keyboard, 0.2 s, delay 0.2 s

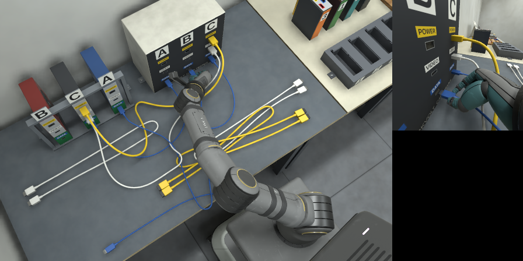R -6 1080 647, -34 75 56, 86 0 51, 5, tips 14 27 104, 14 50 105, 5 38 52. Base. Camera 1127, 0 92 38, 100 0 0

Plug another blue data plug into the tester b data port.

> a2 w3 x5
